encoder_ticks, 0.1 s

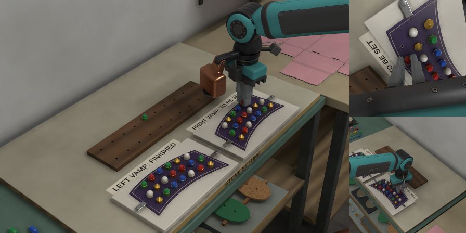R joints -20 -9 120 0 69 -74, 514 165 856, -1 0 -100, -100 -8 1, 13. Camera -405 901 1648, 70 -40 -59, -51 -86 -3
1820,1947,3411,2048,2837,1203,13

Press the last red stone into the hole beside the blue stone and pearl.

1821,1949,3418,2048,2827,1202,0
